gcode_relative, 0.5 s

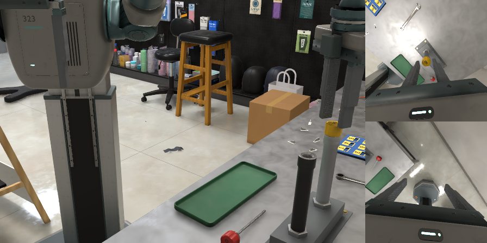R 596 91 326, 0 0 -100, 0 -100 0, 128. L 546 657 236, 0 0 -100, 95 32 0, 43. Camera 1237 353 506, -93 1 -37, 1 100 0

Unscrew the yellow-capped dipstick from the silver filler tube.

T1 G91 G1 X0.0 Y-0.1 Z0.0
T2 G91 G1 X-0.6 Y0.3 Z-7.8 A-0.1 B0.1 C0.0 S2.9
